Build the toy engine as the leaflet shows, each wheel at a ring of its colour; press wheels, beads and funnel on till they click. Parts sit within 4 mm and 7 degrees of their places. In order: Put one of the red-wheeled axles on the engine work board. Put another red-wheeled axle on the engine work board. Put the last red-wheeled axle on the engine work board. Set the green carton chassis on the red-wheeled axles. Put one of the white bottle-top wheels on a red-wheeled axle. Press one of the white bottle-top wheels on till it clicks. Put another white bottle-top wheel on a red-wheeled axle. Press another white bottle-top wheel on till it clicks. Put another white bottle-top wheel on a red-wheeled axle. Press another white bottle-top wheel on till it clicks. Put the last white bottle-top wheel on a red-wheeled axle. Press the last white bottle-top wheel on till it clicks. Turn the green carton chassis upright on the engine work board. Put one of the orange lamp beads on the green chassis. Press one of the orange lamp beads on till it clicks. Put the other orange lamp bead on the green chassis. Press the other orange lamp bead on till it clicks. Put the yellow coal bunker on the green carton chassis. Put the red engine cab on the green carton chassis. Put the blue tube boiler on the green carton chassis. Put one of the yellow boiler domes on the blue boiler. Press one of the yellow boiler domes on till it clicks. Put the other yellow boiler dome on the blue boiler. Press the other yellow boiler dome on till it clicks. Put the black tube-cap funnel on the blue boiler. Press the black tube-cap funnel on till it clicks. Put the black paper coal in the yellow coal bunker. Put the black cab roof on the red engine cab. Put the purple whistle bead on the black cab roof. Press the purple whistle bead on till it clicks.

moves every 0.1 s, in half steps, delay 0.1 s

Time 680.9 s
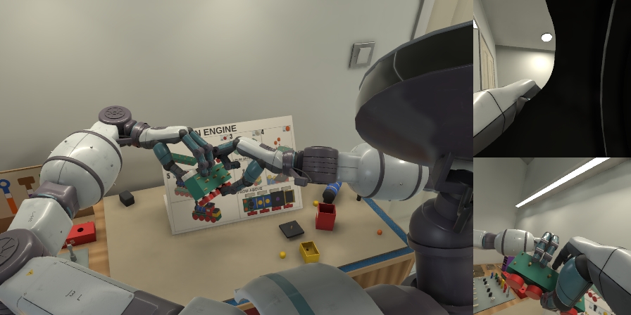C535 R489644436423563497444434551039t522517654i521599655m509555592e659645429 L477639428559565452424565494025t522466653i533420654m509420655e411631347

hold
Rt500505500i500496500
Rt500506500i500495500
Ri500494500
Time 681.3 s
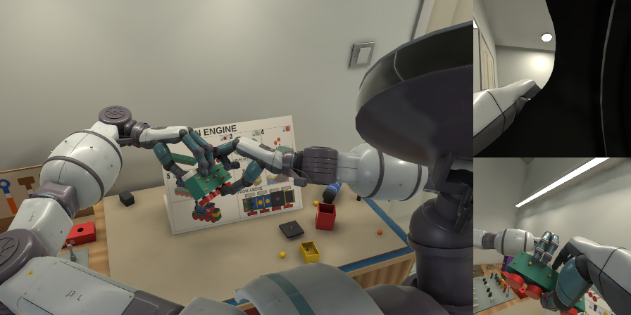C535 R489644436423563497444434551035t522520654i521596655m509555592e659645429 L477639428559565452424565494025t522466653i533420654m509420655e411631347

Rt500500499i500498499 Lm500507497
Rt500502499i501495499
Rt499506499i501491499m500500497
Rt500511499i502487499m500499496
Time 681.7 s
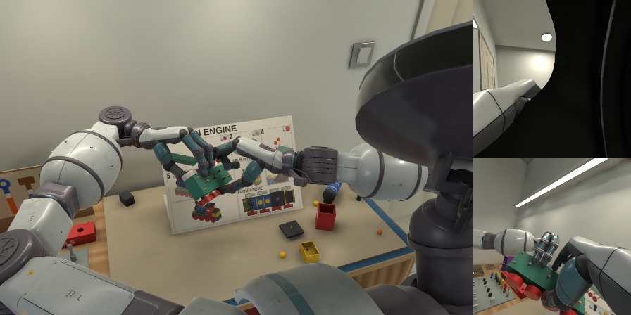C535 R489644436423563497444434551032t522522653i522593654m509555592e659645429 L477639428559565452424565494025t522466653i533421654m509421654e411631347

Rt500510499i501490499
Rt500511498i501488498m500500496
Rm500500496
Rt500511499i502488498m500500496
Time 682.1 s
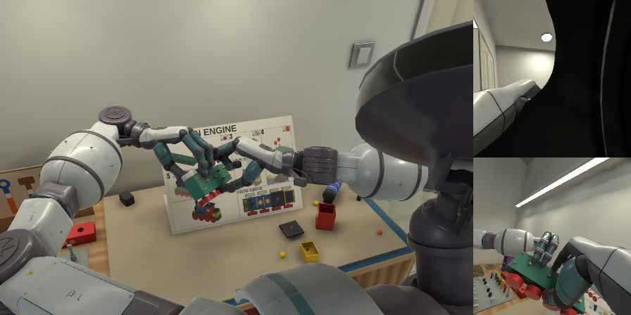C535 R489644436423563497444434551027t522525653i522591655m509554587e659645429 L477639428559565452424565494025t522466653i533421654m509421654e411631347

Rm500500496
Rm500500496
hold
Rm500501497
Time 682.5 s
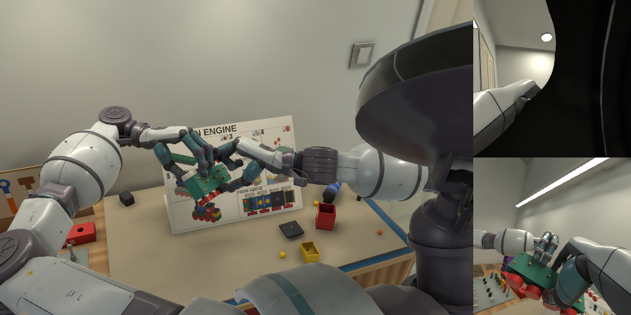C535 R489644436423563497444434551026t522525653i522591655m509554582e659645429 L477639428559565452424565494025t522466653i533421654m509421654e411631347

L500500500t499494499i500502500m500503499
Lt499500500i500501500m500501500
Rm500501498 Lt500501500i500499500m500499500
hold
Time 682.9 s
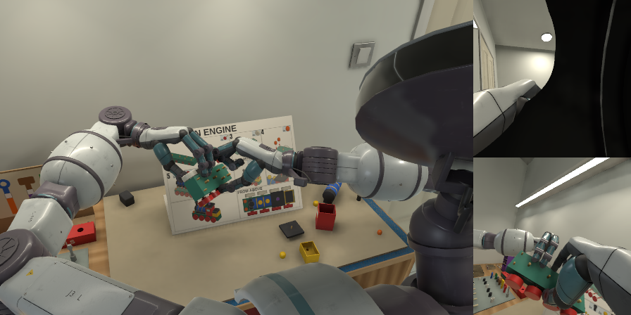C535 R489644436423563497444435551027t522525653i522590655m509555580e659645429 L477639428559565452424565494027t522467654i533420655m509420655e411631347

Lt500500499i500498500m500499500
Lt500501500m500498500
Lt500505500i500495500m500495500
Lt500508500i500492500m500491500
